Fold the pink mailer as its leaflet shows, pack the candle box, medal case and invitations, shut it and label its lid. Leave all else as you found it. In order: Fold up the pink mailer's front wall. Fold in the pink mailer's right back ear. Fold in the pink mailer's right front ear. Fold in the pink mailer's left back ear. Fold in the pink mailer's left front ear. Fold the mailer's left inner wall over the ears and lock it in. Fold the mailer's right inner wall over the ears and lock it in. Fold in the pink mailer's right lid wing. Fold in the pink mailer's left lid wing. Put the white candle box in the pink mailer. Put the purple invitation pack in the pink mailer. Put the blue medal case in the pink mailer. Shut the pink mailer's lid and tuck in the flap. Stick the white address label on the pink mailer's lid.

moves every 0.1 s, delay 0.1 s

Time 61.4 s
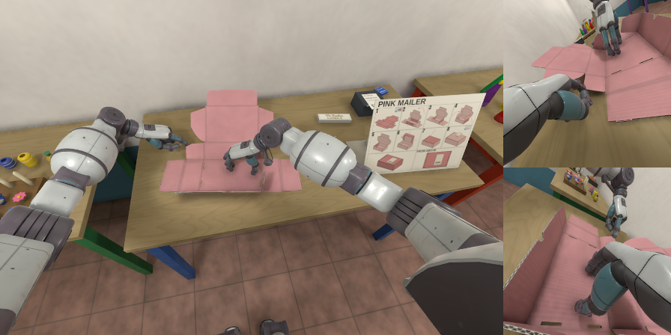C554 R491682379500600500403500525072t522512653i530604654m506604654e604624304 L414682404514599509409517461000t544404617i539364650m508450580e387614285 E491554

Rt499503501 L526477479498506506500
L531480483496504509500
Ri500504500 L537484489497502511500i502499499
Rt500502500m499501501 L541490494499500512500i502498499
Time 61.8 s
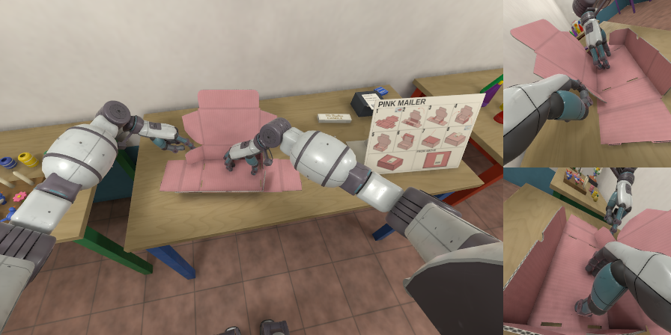C554 R492682379500600500403500525074t522511654i530608655m506604654e605624304 L425672395506600507406508467000t544404617i539365650m508450580e380614278 E491554

Rt500506499i500497500m500499500 L543501500502500510500
Rt500512499i500493500m500497500 L541512507504501507500i504491497
Rt501516499i500490500m500496500 L533522516504501503500i502493498
Rt501514500i500491500m500497500 L521523519502500501500i501496498
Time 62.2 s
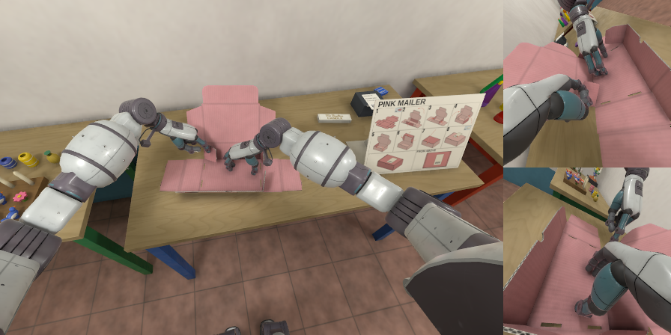C554 R491682379500600500403500525074t521511653i530607654m506603654e604624304 L441671394492599509406495467000t544404617i541365650m508450580e383616280 E491554

Rt500512500i500493500 L500503503498500499500i500498499
Rt500508500m500499500 L481478485495500498500i499499500e478489491
Rt500504500i500495500m500501500 L464466479494500498500i499500500
Rt500502500i500496500 L457470480493500498500i499502501
